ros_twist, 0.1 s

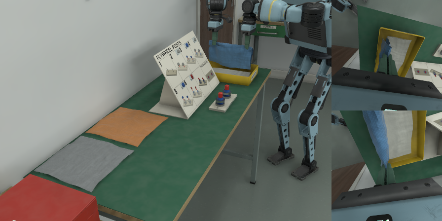R 572 -197 155, 7 3 -100, 88 48 7, 2. L 487 -35 153, 8 4 -100, 88 47 8, 2. Base. Camera 1809 1257 721, -47 -76 -46, -84 54 -4

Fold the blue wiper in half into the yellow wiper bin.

right_twist: {linear: {x: -0.013, y: -0.009, z: -0.001}, angular: {x: -0.06, y: 0.08, z: 0.00}}
right_gripper: {position: 0.003}
left_twist: {linear: {x: -0.017, y: -0.005, z: 0.000}, angular: {x: -0.03, y: 0.08, z: 0.00}}
left_gripper: {position: 0.003}
cmd_vel: {linear: {x: 0.000, y: 0.000}, angular: {z: 0.00}}
